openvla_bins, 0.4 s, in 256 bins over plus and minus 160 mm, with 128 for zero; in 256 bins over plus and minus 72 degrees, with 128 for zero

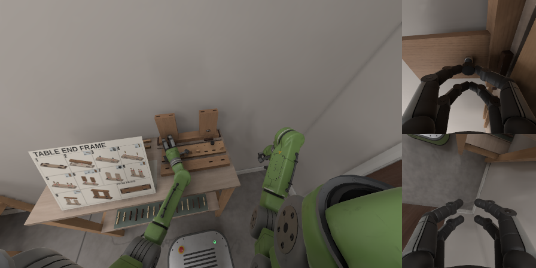R 350 154 718, 7 53 84, -42 -75 51, 20, tips 19 -18 147, 18 18 146, -18 18 147, -18 -18 147. L -202 35 786, -45 -70 55, -10 65 75, 18, tips 18 15 146, 18 -18 145, -18 -4 146, -18 6 145. Base. Camera 1556, 0 -66 -75

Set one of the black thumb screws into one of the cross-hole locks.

128 128 128 128 128 128 40 128 128 128 128 128 128 128 128 128 128 128 128 129 129 127 127 139 122 39 128 152 140 127 96 147 128 97 152 128 158 150 128 128 128
